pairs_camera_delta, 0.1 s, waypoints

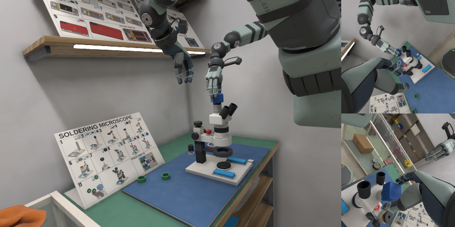R 185 -77 770, 10 98 18, -51 21 -83, 62, tips 12 2 105, 20 76 106, 6 76 106, -8 34 55. L 42 -104 585, 11 98 18, -58 21 -79, 30, tips 12 -18 105, 20 -60 105, 5 -61 105, -9 -34 55. Base. Camera 420, -11 -98 -18

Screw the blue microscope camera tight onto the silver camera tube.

R: position x=+0 y=+1 z=-1 rotation rx=-3.0 ry=-29.1 rz=-5.3 grip=+1 thumb thumb_x=+0 thumb_y=+0 thumb_z=+0 index index_x=+0 index_y=+0 index_z=+0 middle middle_x=+0 middle_y=+0 middle_z=+0 ring ring_x=+0 ring_y=+0 ring_z=+0 | L: position x=+0 y=+0 z=-1 grip=+1 thumb thumb_x=+0 thumb_y=+0 thumb_z=+0 index index_x=+0 index_y=+0 index_z=+0 middle middle_x=+0 middle_y=+0 middle_z=+0 ring ring_x=+0 ring_y=+0 ring_z=+0 | base forward=+0 left=+0 turn_left=+0.0
